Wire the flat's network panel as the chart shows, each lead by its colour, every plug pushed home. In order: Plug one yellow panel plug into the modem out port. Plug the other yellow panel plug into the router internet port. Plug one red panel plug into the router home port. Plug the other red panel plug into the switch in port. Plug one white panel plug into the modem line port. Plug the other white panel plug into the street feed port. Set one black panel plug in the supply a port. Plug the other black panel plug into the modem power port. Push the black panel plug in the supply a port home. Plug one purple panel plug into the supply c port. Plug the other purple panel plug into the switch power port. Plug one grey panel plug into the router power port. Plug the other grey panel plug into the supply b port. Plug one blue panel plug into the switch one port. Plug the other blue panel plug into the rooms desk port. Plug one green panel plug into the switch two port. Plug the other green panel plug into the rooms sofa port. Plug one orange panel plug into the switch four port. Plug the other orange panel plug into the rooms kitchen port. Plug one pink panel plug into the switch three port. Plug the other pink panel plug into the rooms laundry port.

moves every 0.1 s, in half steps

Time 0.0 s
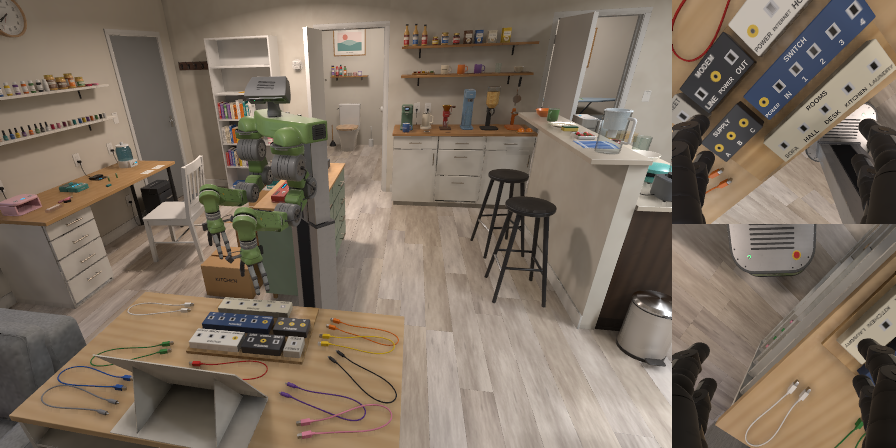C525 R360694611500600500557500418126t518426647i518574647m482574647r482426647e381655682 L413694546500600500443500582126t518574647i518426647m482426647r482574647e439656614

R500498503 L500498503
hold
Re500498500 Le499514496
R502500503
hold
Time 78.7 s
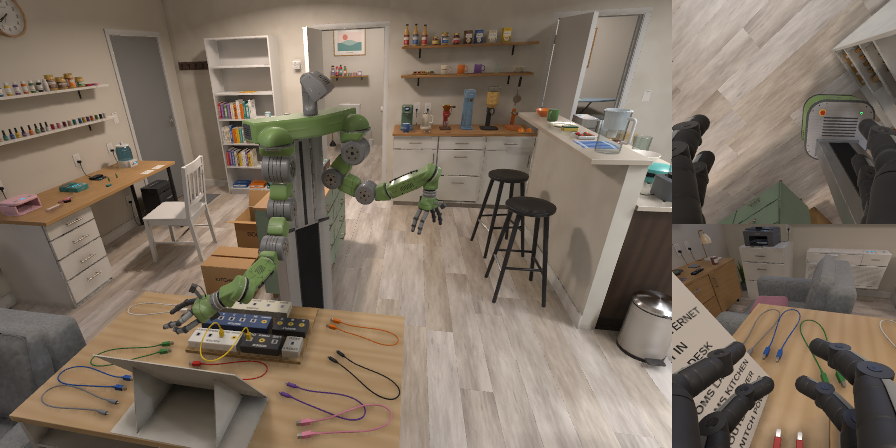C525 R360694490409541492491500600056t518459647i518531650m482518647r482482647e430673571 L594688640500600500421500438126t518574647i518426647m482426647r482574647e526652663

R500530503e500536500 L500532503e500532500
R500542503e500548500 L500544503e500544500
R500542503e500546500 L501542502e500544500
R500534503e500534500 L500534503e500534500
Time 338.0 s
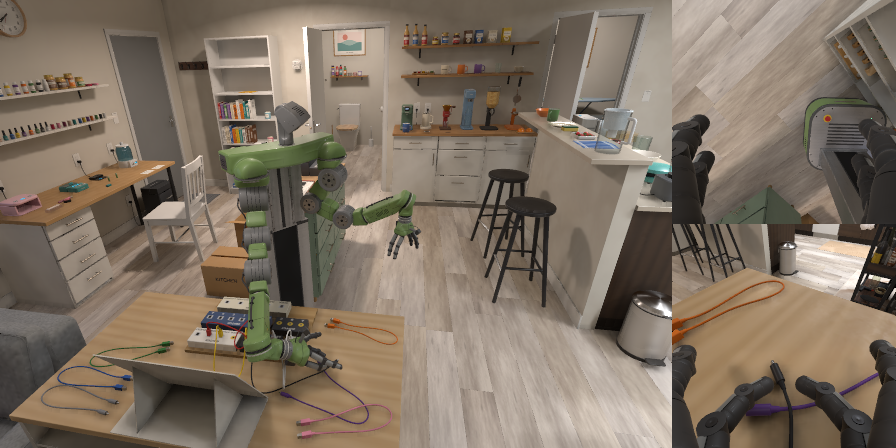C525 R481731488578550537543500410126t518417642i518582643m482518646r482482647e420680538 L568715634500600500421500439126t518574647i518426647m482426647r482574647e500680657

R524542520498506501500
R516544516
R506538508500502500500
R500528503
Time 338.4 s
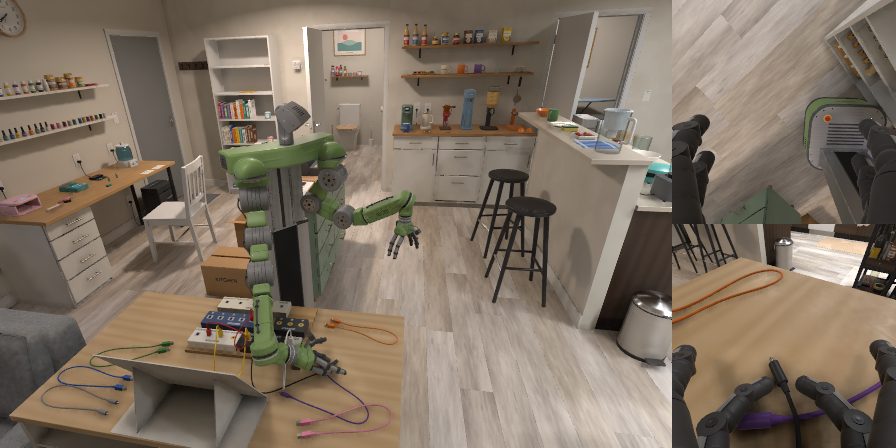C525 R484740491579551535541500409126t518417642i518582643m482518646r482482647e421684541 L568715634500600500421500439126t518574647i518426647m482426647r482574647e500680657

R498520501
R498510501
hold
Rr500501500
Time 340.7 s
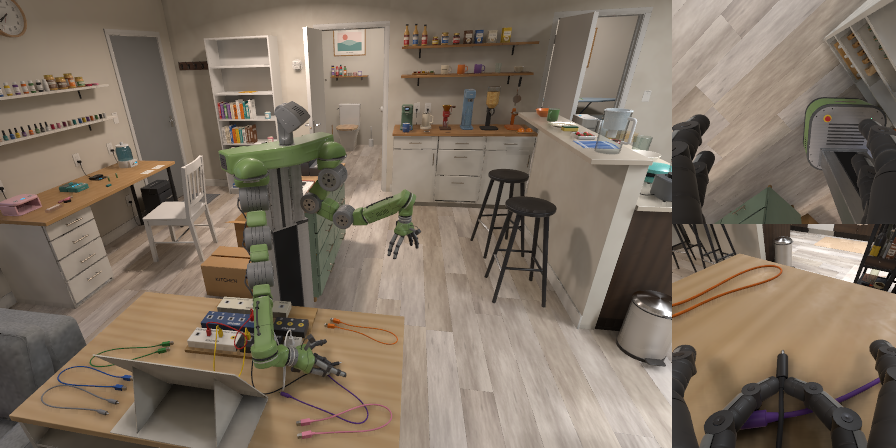C525 R484742490579551535541500409126t518416642i518582643m482506644r482489646e421684540 L568715634500600500421500439126t518574647i518426647m482426647r482574647e500680657

hold
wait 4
R500486503
R498470501
R498458501
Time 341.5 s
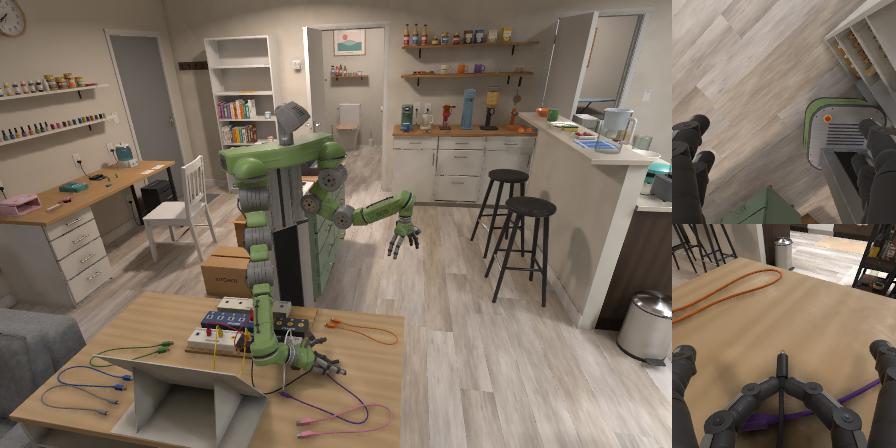C525 R484738490578551535540500409126t518417642i518582643m482506644r482489646e421684541 L568715634500600500421500439126t518574647i518426647m482426647r482574647e500680657

R500458503
R500472503500500500500r500518490
R500488503
hold
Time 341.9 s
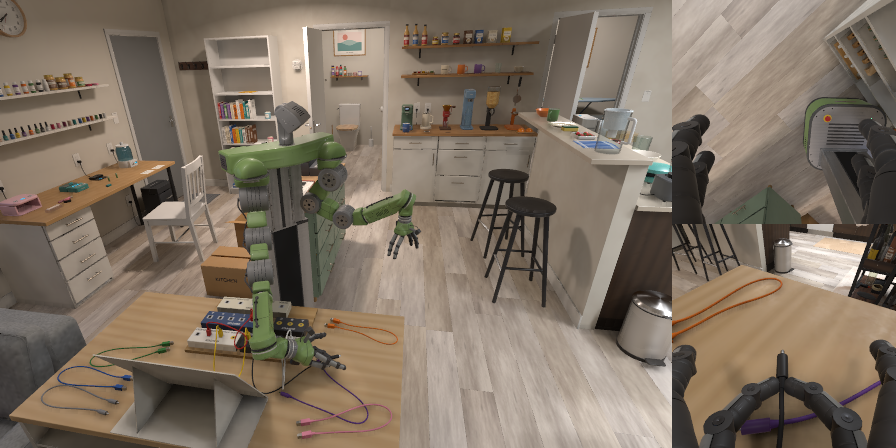C525 R484734490578551535540500408126t518417642i518582643m482507644r482489646e421683542 L568715634500600500421500439126t518574647i518426647m482426647r482574647e500680657

hold
L498498501
R500488503 L498490501
R500472503e500480500 L500474503e502476499
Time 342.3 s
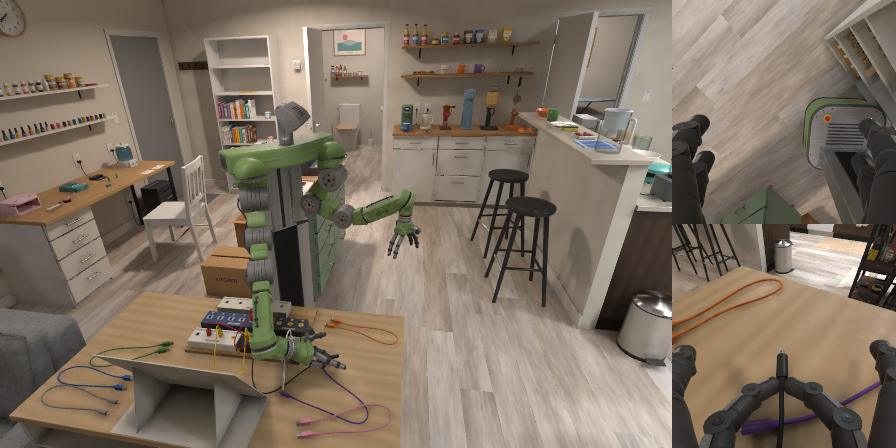C525 R484733490578551535540500409126t518417642i518582643m482506644r482489646e421683542 L567714634500600500421500439126t518574647i518426647m482426647r482574647e499680657

R500456503e500462500 L500458503e502462499
R498444501e500450500 L500444503e500454500
R498446501e500450500 L498446501e500456500
R498448501e502450499 L498450501e502456499
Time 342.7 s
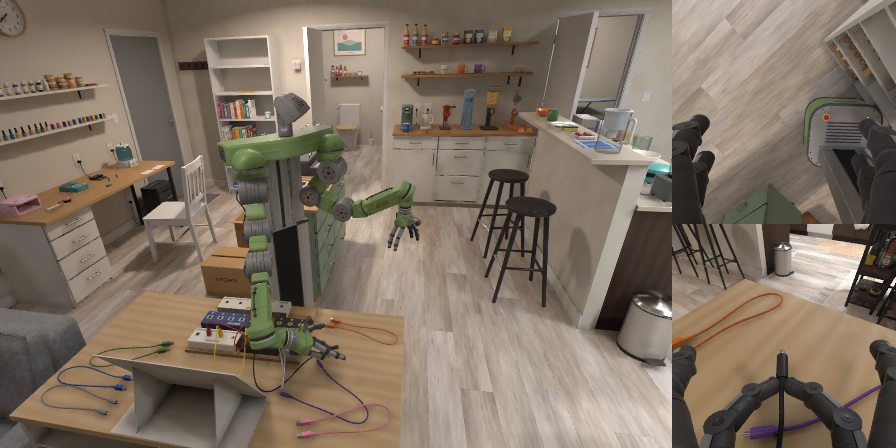C525 R484722490579551535540500408126t518417642i518582643m482506644r482489646e421674543 L568703634501600500421501439126t518574647i518426647m482426647r482574647e499671657

R500450503e502450499 L498452501e502454499
R500456503e502452499 L500456503e503454498
R500470503e502458496 L500468503e503464498
hold
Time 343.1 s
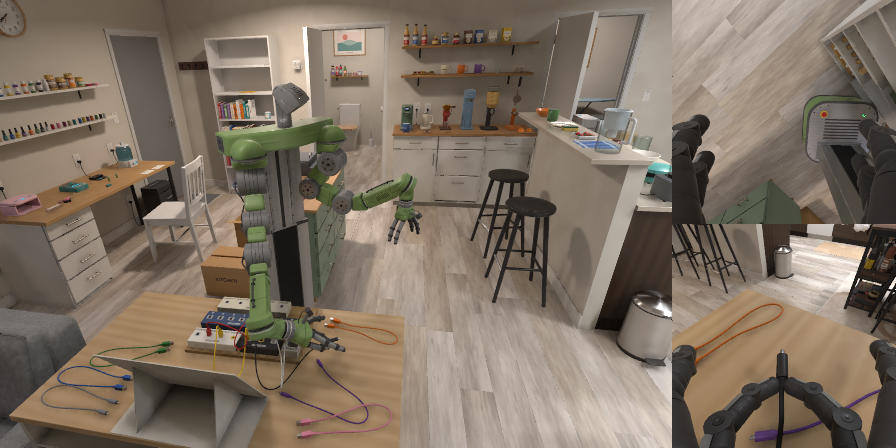C525 R484714490578551535540500409126t518417642i518582643m482506644r482489646e421665542 L568696634500600500421500439126t518574647i518426647m482426647r482574647e500661657

hold
hold
hold
hold
R500478503
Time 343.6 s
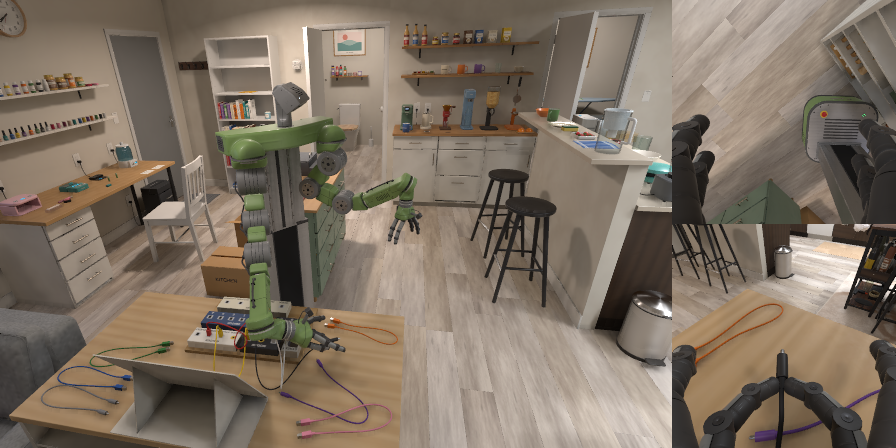C525 R484715490578551535540500409126t518417642i518582643m482506644r482489646e421664542 L568696634500600500421500439126t518574647i518426647m482426647r482574647e500661657

R499458506
R501434512496498501500
R503420525491496504500
R504408544473486510500
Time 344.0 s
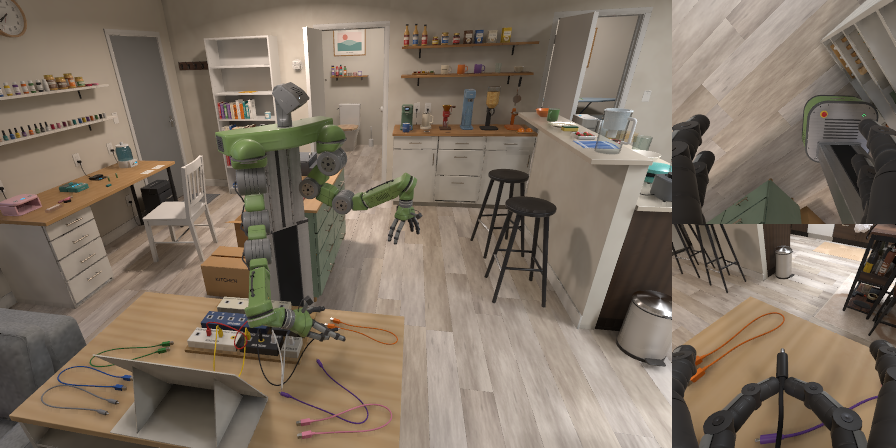C525 R485703492578553534541498409126t518417642i518582643m482506644r482489645e420663547 L568696634500600500421500439126t518574647i518426647m482426647r482574647e499661657

R504412564456476517500
R500426579446470521500
R494446588444472525500
R482468592445474530500
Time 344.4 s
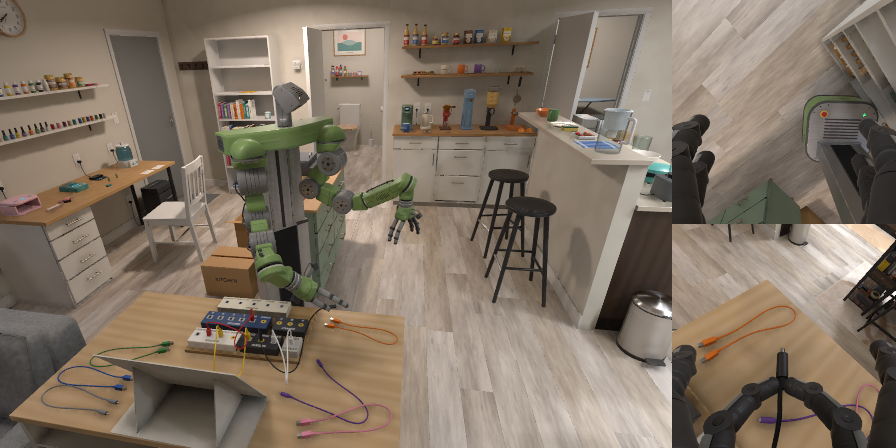C525 R484689507564574523558475422126t518417642i518582643m482506644r482489646e421663563 L568696634500600500421500439126t518574647i518426647m482426647r482574647e500661657

R471482590446474531500
R460500585448476534500e489530591
R454514580450476541500
R446526573453478544500
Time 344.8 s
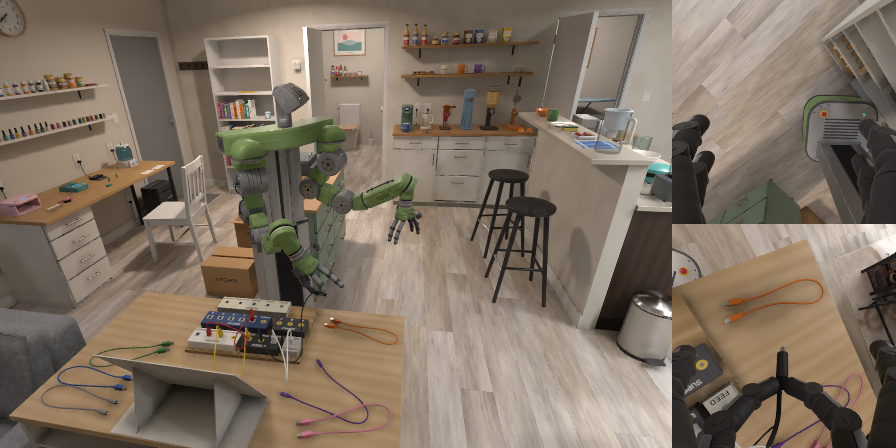C525 R476689523541591500576465445126t518417642i518582643m482506644r482489646e419669583 L568696634500600500421500439126t518574647i518426647m482426647r482574647e500661657

R442534564454478545500e469534584
R441546555456478549500
R442556546457476550500
R448564534460476551500
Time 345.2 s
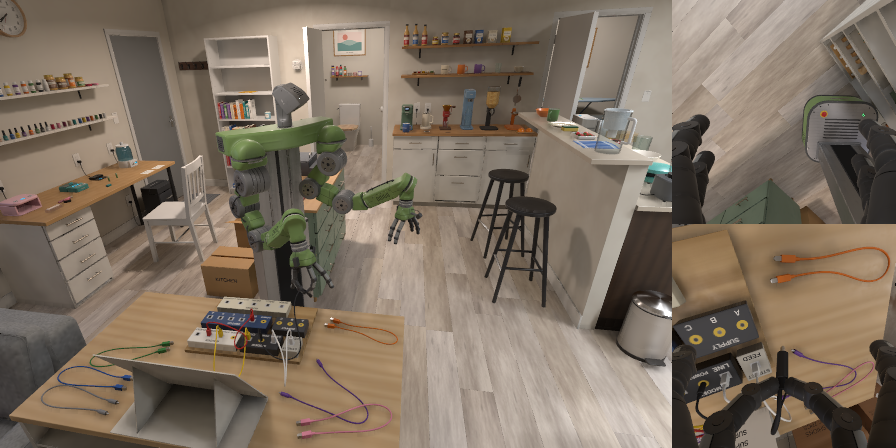C525 R464697534513595473592478468126t518417642i518582643m482506644r482489646e411678599 L568696634500600500421500439126t518574647i518426647m482426647r482574647e500661657

R454570525464478550500
R467578516472482540500
R481584508480486527500
R491580504
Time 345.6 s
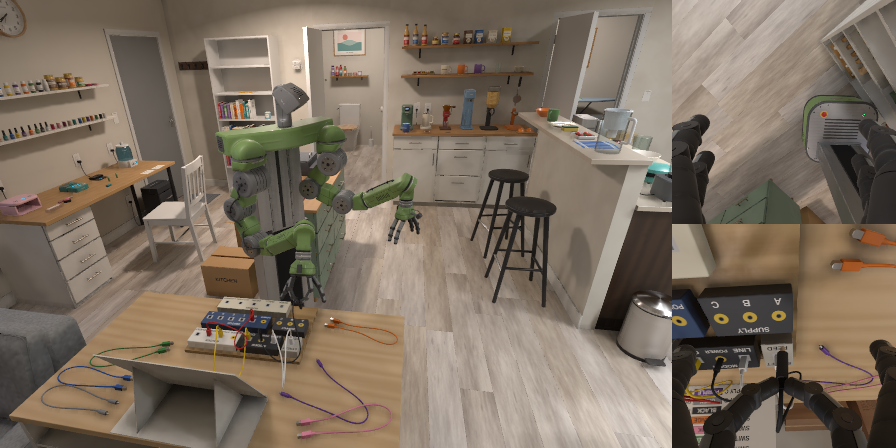C525 R457712537492588454599500483126t518417642i518582643m482506644r482489645e402687605 L568696634500600500421500439126t518574647i518426647m482426647r482574647e500661657

R497568502496498505500
R498552501
R498536501
R498520501
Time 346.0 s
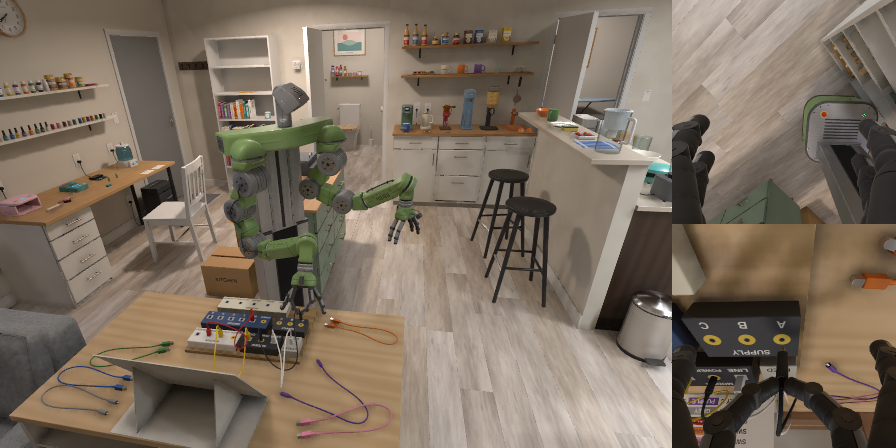C525 R456724537490587452599502484126t518417642i518582643m482506644r482489645e400689607 L568696634500600500421500439126t518574647i518426647m482426647r482574647e500661657

hold
hold
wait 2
R498500501497500500500
R497504500493500500500
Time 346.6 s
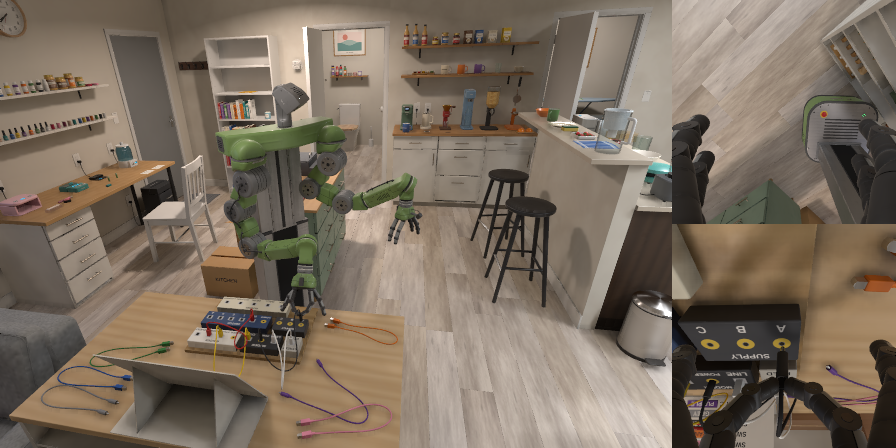C525 R456725537491587452599501484126t518417642i518582643m482506644r482489645e399689607 L568696634500600500421500439126t518574647i518426647m482426647r482574647e500661657

R496506501490500503500
R496504501490500503500
R498504501
R498506501
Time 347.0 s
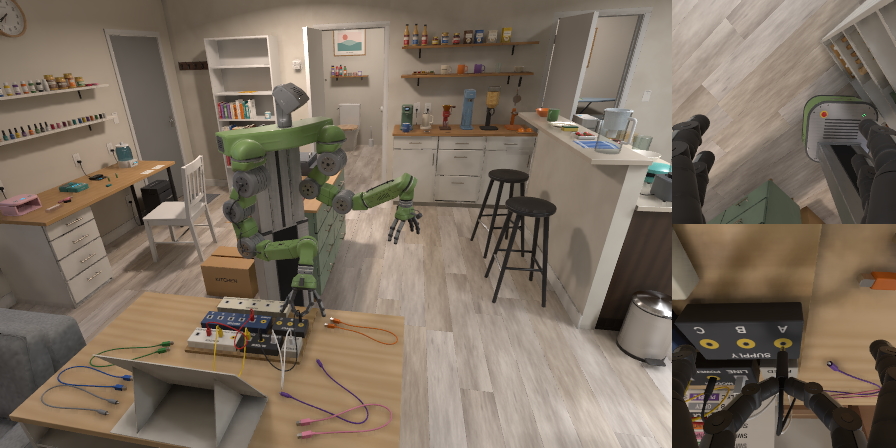C525 R456726536490584446599502484126t518417642i518582643m482506644r482489645e397689608 L568696634500600500421500439126t518574647i518426647m482426647r482574647e500661657

R498508501
R498508501
hold
hold
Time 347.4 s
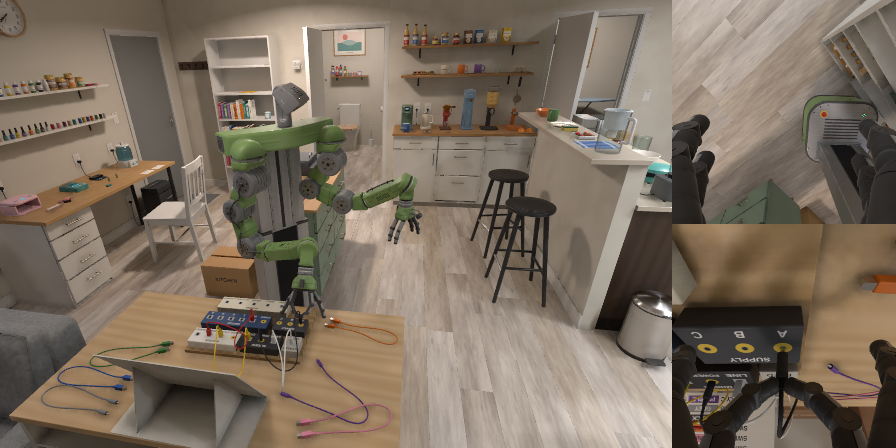C525 R456728536490584446599502484126t518417642i518582643m482506644r482489645e397689608 L568696634500600500421500439126t518574647i518426647m482426647r482574647e500661657

hold
hold
R498504501
R498510501
R498512501
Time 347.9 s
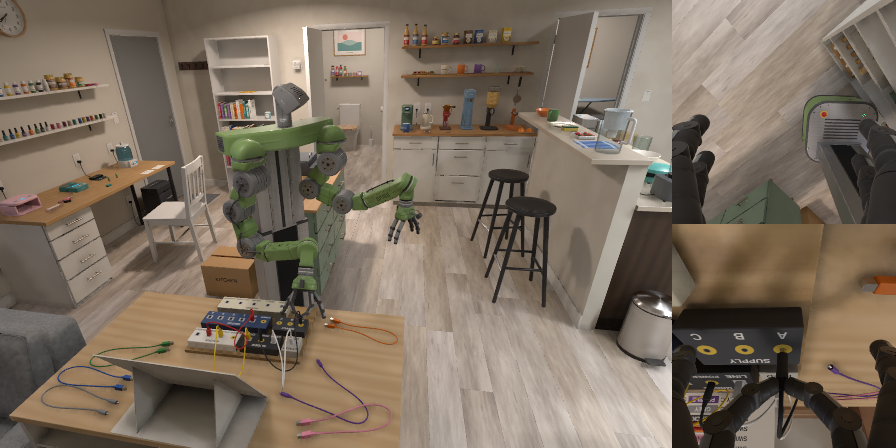C525 R456728537490584446599502483126t518417642i518582643m482507644r482489645e397689608 L568696634500600500421500439126t518574647i518426647m482426647r482574647e500661657

R498514501
R498516501
R498518501
R497516500
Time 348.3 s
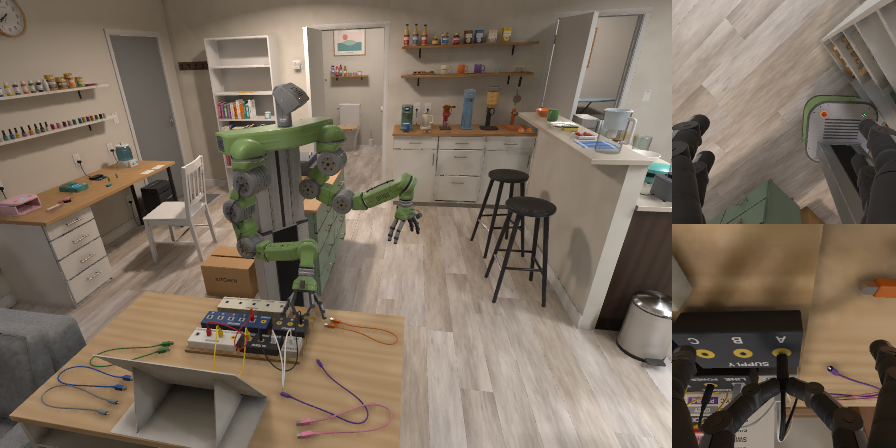C525 R456729537490583445599501483126t518417642i518582643m482507644r482490644e396690608 L568696635500600500421500439126t518574647i518426647m482426647r482574647e500661657

hold
hold
R497518500
R497522502
R498524504
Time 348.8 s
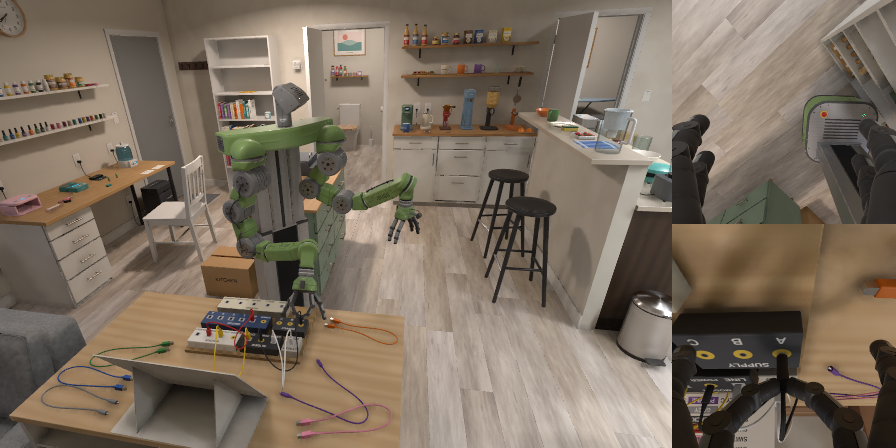C525 R456729537490583445599501483126t518417642i518582643m482507644r482490643e396690608 L568696635500600500421500439126t518574647i518426647m482426647r482574647e500661657

R498528504
R497532502
R497534502
hold
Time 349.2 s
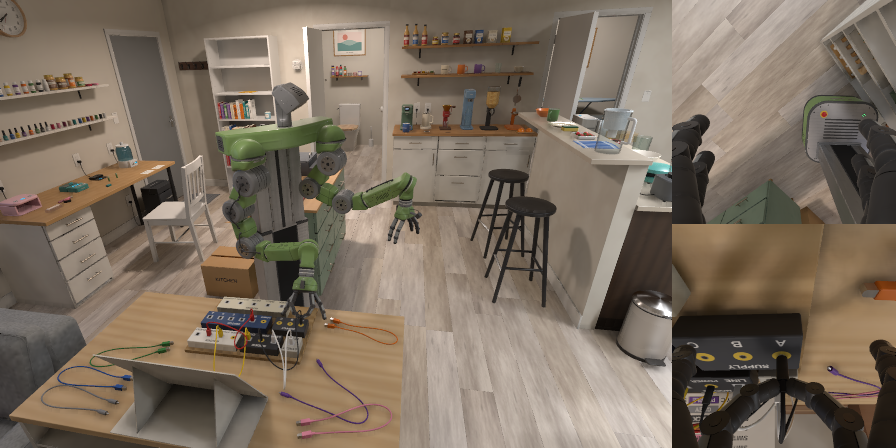C525 R456730537490582444599501483126t518417642i518582643m482507643r482489643e396690608 L567696635500600500421500439126t518574647i518426647m482426647r482574647e500661657

hold
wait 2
R496536501
R496540501
R496544501
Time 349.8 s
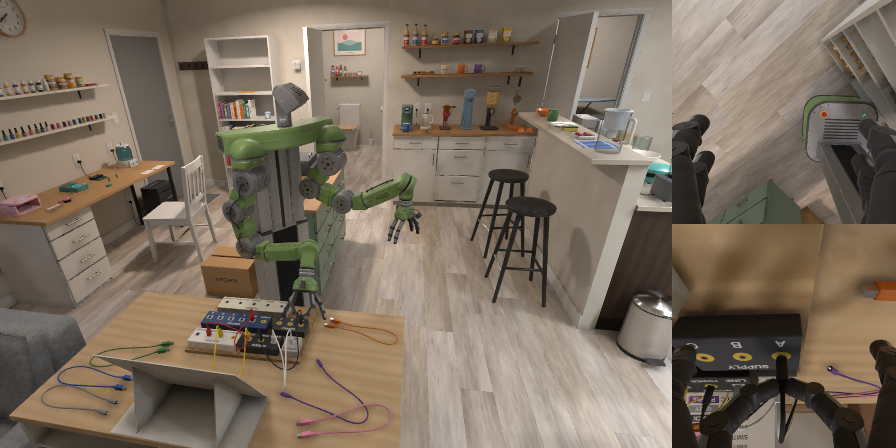C525 R456730537490582443599501483126t518417642i518582643m482507643r482489642e396690608 L567696635500600500421500439126t518574647i518426647m482426647r482574647e500661657

R496546501
hold
hold
R493548497
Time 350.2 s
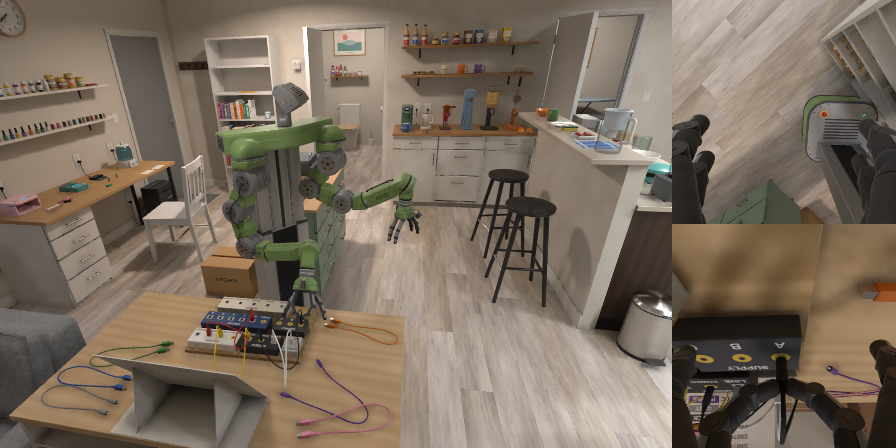C525 R457730538490581443599501483126t518417642i518582643m482507642r482489642e396690608 L567696635500600500421500439126t518574647i518426647m482426647r482574647e500661657

R490552497
hold
hold
hold
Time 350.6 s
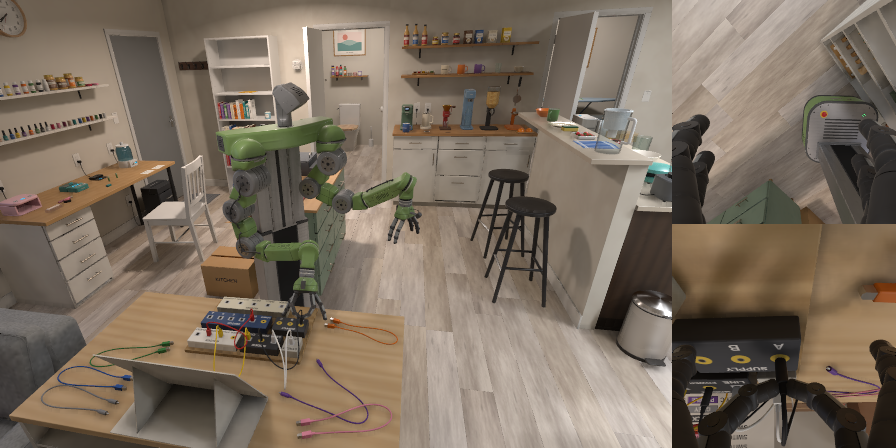C525 R457731537490581442599500483126t518417642i518582643m482507641r482489642e396690608 L567696635500600500421500439126t518574647i518426647m482426647r482574647e500661657

R489542495
R490536493
R490528490
R490522490
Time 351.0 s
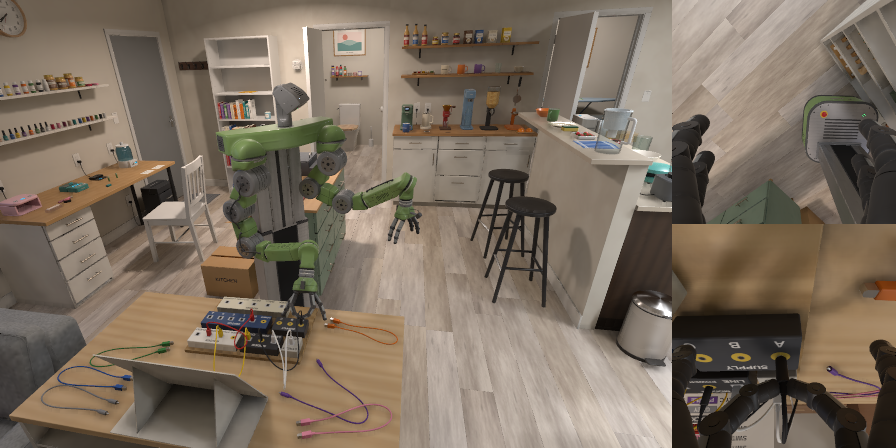C525 R456730537490582444599501483126t518417642i518582643m482508642r482489642e396690608 L568696635500600500421500439126t518574647i518426647m482426647r482574647e500661657

R491518491
R494516492
R497510495
hold
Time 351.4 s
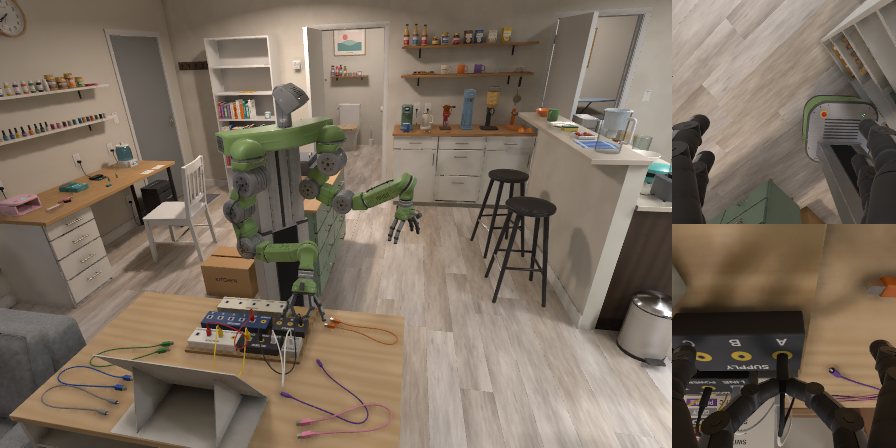C525 R456731536490583445599501483126t518417642i518582643m482507643r482490643e397690608 L568696635500600500421500439126t518574647i518426647m482426647r482574647e500661657

hold
hold
R497514500
R497518500
R497520500
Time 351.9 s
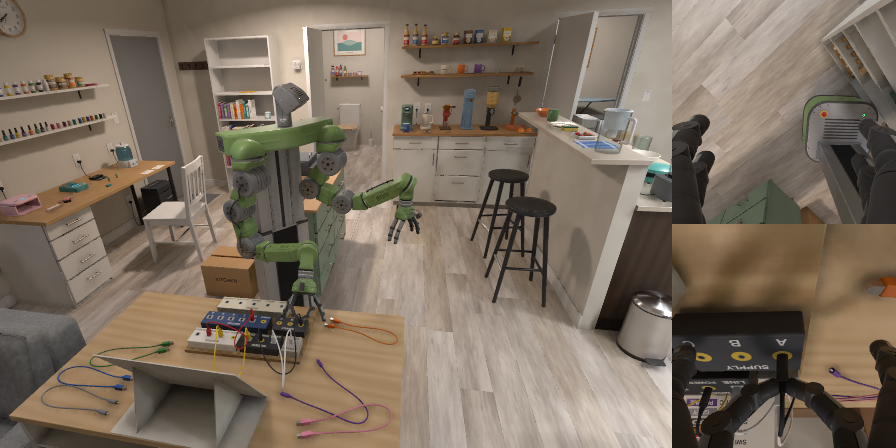C525 R456731536490583445599501483126t518417642i518582643m482507643r482489643e397690608 L568696635500600500421500439126t518574647i518426647m482426647r482574647e500661657

R497524500
R497526500
R497528500
R497530500
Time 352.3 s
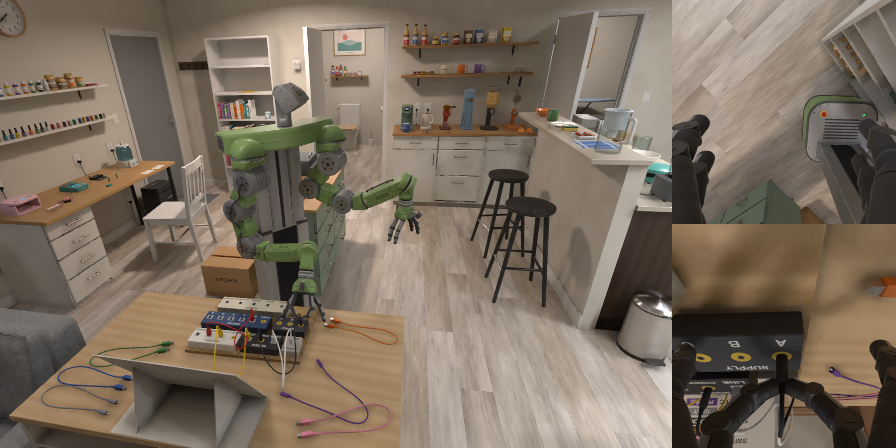C525 R456731536490582444599501483126t518417642i518582643m482507643r482489643e397690608 L567696635500600500421500439126t518574647i518426647m482426647r482574647e500661657

hold
hold
R496522498
R496516498
R497510500
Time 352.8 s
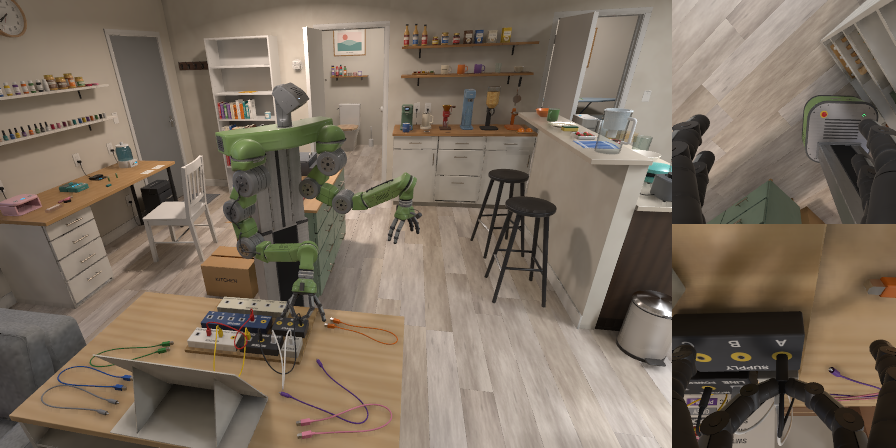C525 R456731536490583445599501483126t518417642i518582643m482507643r482489643e397690608 L567696635500600500421500439126t518574647i518426647m482426647r482574647e500661657

R497504500
hold
hold
hold
Rm500515501r500488499
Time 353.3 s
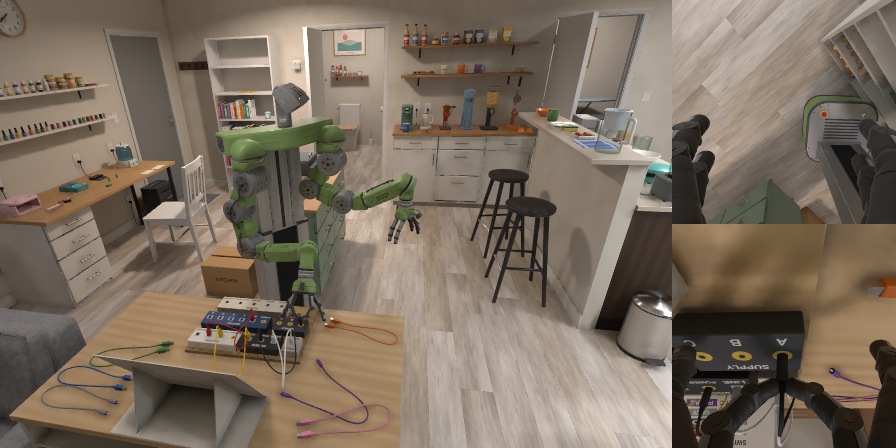C525 R456731536490583446599501483126t518417642i518582643m482507644r482489644e397690608 L568696635500600500421500439126t518574647i518426647m482426647r482574647e500661657

Rm500515500r500487498
Rm500515499r500488497
R499500498m500510501r500492501
Rm500501502r500500503
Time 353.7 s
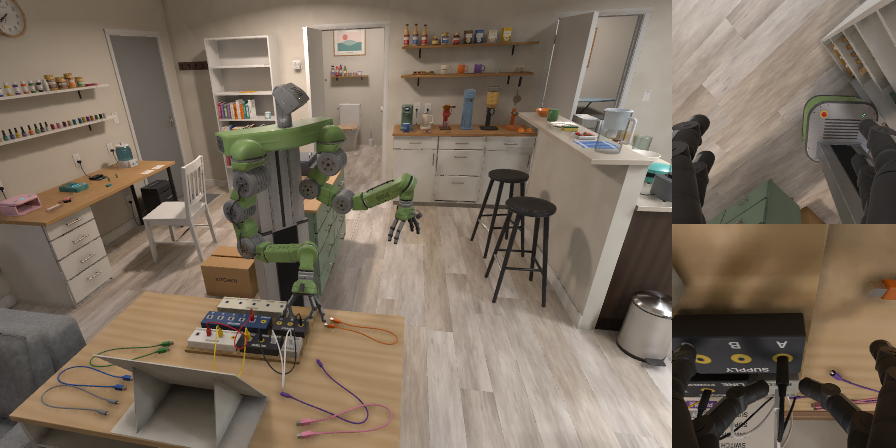C525 R456732535490584446599502484126t518417642i518582643m482522643r482477641e397690608 L568696634500600500421500439126t518574647i518426647m482426647r482574647e500661657

Rm500497503r500504504
Rm500495502r500506503
Rm500496501r500504502
hold
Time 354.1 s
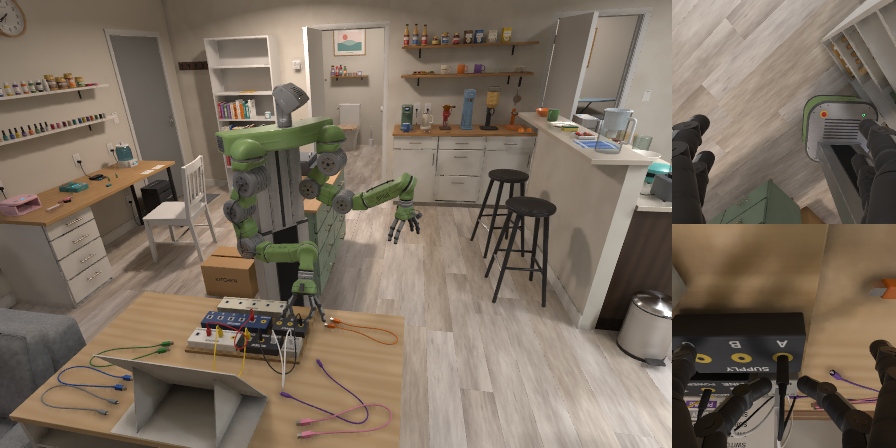C525 R456731535490584446599502484126t518417642i518582643m482519646r482481646e397690608 L568696634500600500421500439126t518574647i518426647m482426647r482574647e500661657

Rt500501500
hold
hold
Rt500499500
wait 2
R497502500
hold
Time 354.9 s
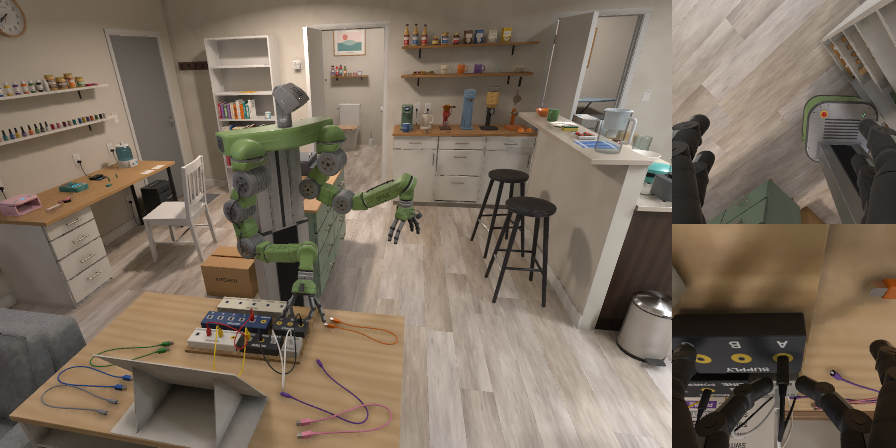C525 R456732535490584446599502484126t518417642i518582643m482518646r482482646e397690608 L568696634500600500421500439126t518574647i518426647m482426647r482574647e500661657

hold
hold
R502478513
R505456528
R507432544
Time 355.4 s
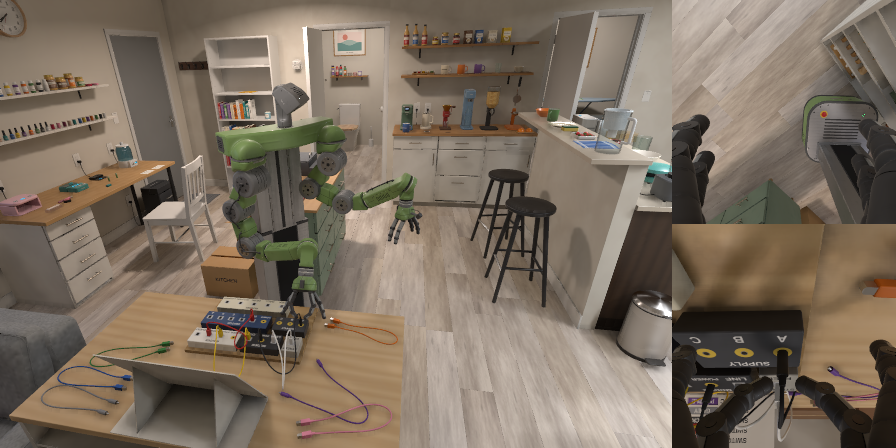C525 R456727538490584446599502484126t518417642i518582643m482518646r482482646e396689608 L568696634500600500421500439126t518574647i518426647m482426647r482574647e500661657

R508418553
R508408553
R508404546
R505398528
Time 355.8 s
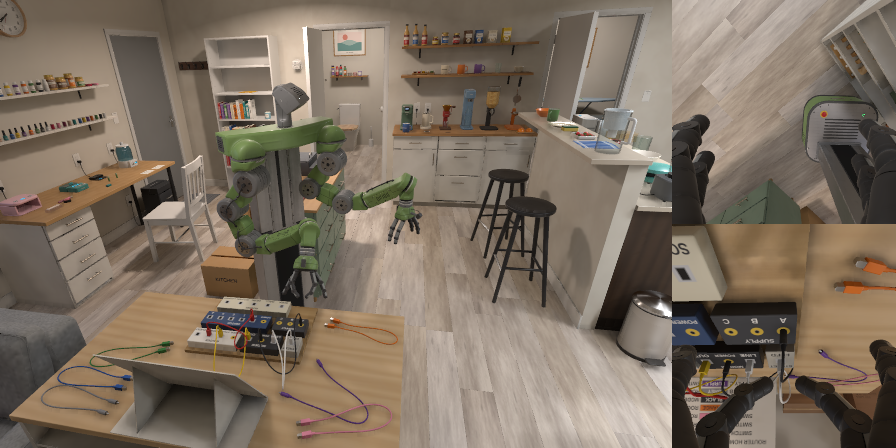C525 R458710548490584446599501484126t518417642i518582643m482518646r482482646e396685605 L568696634500600500421500439126t518574647i518426647m482426647r482574647e500661657

R501394512
R498402501
R497414500
R497432500e510446497 Le500502500
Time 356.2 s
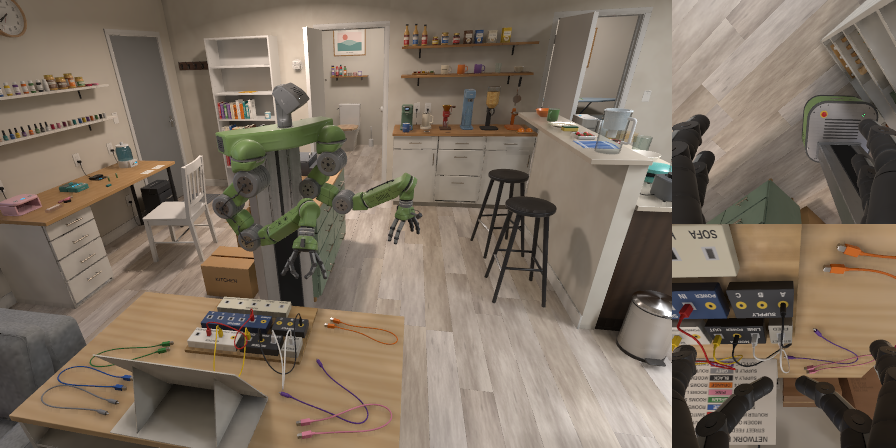C525 R458690549490584446599501484126t518417642i518582643m482518646r482482646e401676603 L568696634500600500421500439126t518574647i518426647m482426647r482574647e500661657

R497450500
R498472501
hold
hold
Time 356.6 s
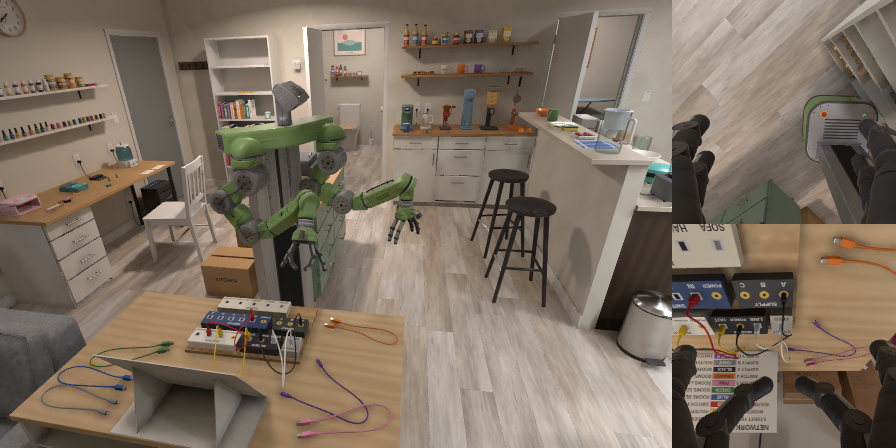C525 R458683549490584447599502483126t518417642i518582643m482518646r482482646e402670603 L568696634500600500421500439126t518574647i518426647m482426647r482574647e500661657

hold
B501502500
B506506500
B513513500
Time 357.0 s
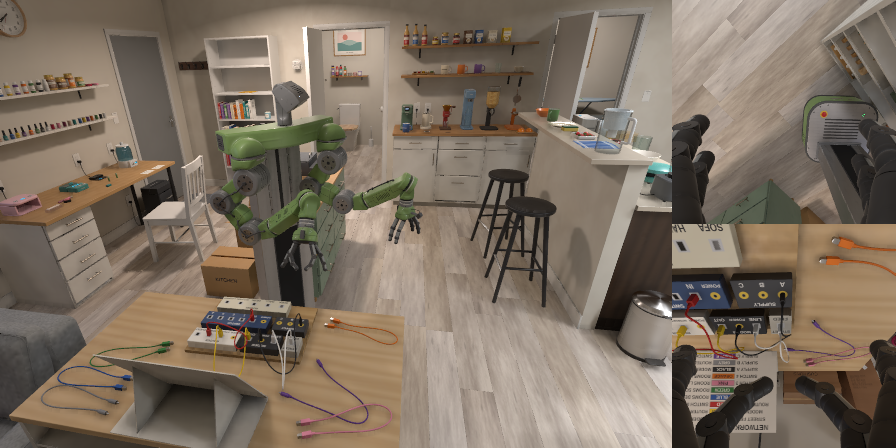C525 R459683549490584446599501484126t518417642i518582643m482518646r482482646e403670603 L569695634500600500421500439126t518574647i518426647m482426647r482574647e501661657

B521521500
B527529500
B533535500
B538541500
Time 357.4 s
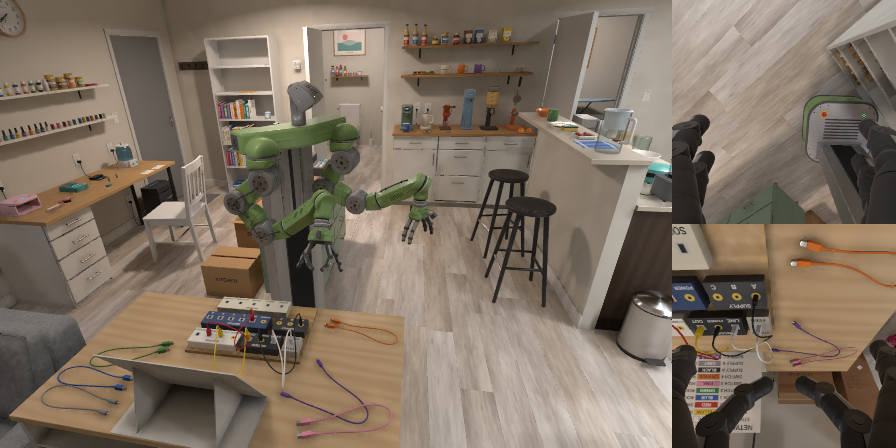C525 R477683548490584446599501484126t518417642i518582643m482518646r482482646e418670601 L586696633500600500421500439126t518574647i518426647m482426647r482574647e516661655

B543545500
B546548500
B548550500
B549552500
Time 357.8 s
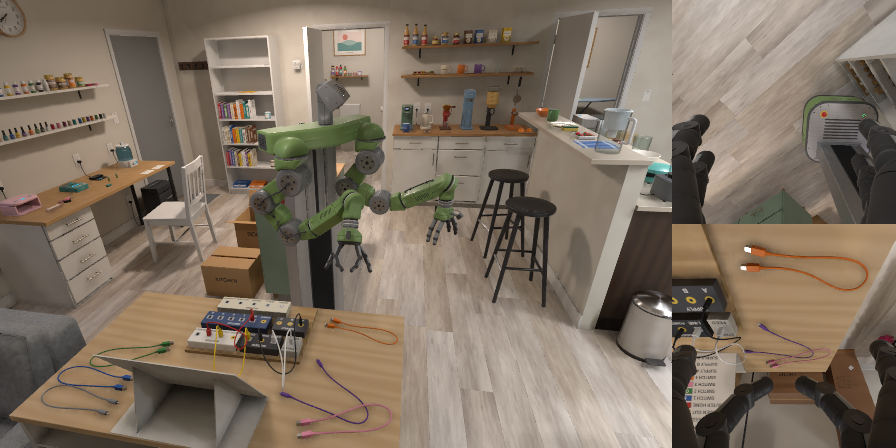C525 R504683545490584446599502484126t518417642i518582643m482518646r482482646e445670599 L614696630500600500421500439126t518574647i518426647m482426647r482574647e542661653

B550553499
B549552499
B548550500
B544547501
